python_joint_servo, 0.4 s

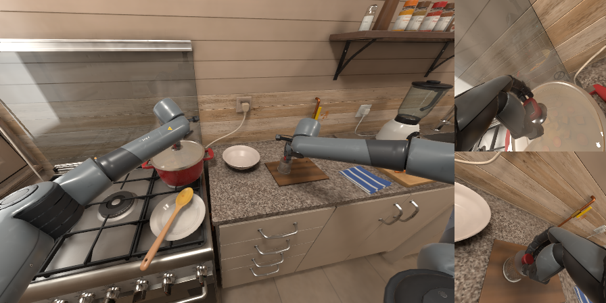R joints 76 94 -89 106 60 -55 75, 618 -449 94, 0 0 -100, 86 -51 0, 15, tips 17 32 123, 25 66 124, 6 60 124, -14 43 56. L joints 80 28 -61 67 40 -78 66, 768 45 172, 11 3 -99, -97 -19 -12, 60, tips 17 -9 124, 27 -85 125, 6 -85 124, -16 -85 121. Torso joints 647. Base. Head -15 34. Camera 136 -23 520, 80 -22 -56, -26 -97 0
right.servo_j([1.319, 1.634, -1.553, 1.852, 1.055, -0.953, 1.316])
right.gripper.move(0.015)
right.move_thumb(0.017, 0.032, 0.123)
right.move_index(0.025, 0.066, 0.124)
right.move_middle(0.006, 0.060, 0.124)
right.move_ring(-0.014, 0.043, 0.056)
left.servo_j([1.391, 0.485, -1.063, 1.172, 0.704, -1.355, 1.148])
left.gripper.move(0.060)
left.move_thumb(0.017, -0.009, 0.124)
left.move_index(0.027, -0.085, 0.125)
left.move_middle(0.006, -0.085, 0.124)
left.move_ring(-0.016, -0.085, 0.121)
torso.move(0.647)
base.move(0.000, 0.000, 0.000)
head.move(-0.263, 0.595)

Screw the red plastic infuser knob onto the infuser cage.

right.servo_j([1.319, 1.633, -1.553, 1.851, 1.057, -0.954, 1.315])
right.gripper.move(0.000)
right.move_thumb(0.021, 0.059, 0.111)
right.move_index(0.024, 0.050, 0.119)
right.move_middle(0.006, 0.049, 0.118)
right.move_ring(-0.013, 0.043, 0.057)
left.servo_j([1.385, 0.485, -1.065, 1.173, 0.699, -1.350, 1.152])
left.move_thumb(0.017, -0.008, 0.124)
left.move_middle(0.006, -0.086, 0.125)
left.move_ring(-0.016, -0.086, 0.121)
head.move(-0.261, 0.595)
